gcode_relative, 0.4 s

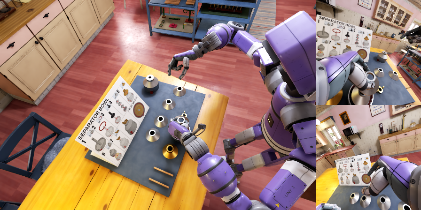R 493 -194 1227, 39 68 -62, 87 -50 0, 26, tips 15 18 124, 15 75 126, 7 44 74, -10 40 66. L 480 -10 1098, -26 -72 -65, -94 35 0, 21, tips 15 -21 124, 15 -69 126, 6 -45 66, -10 -41 59. Base. Camera 536 397 1874, 6 -55 -84, -100 2 -8

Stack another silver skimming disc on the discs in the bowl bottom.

T1 G91 G1 X0.0 Y0.0 Z0.0 A0.0 B0.0 C0.0 S25.8
T2 G91 G1 X-0.1 Y0.1 Z-45.6 A0.0 B0.0 C0.0 S5.9
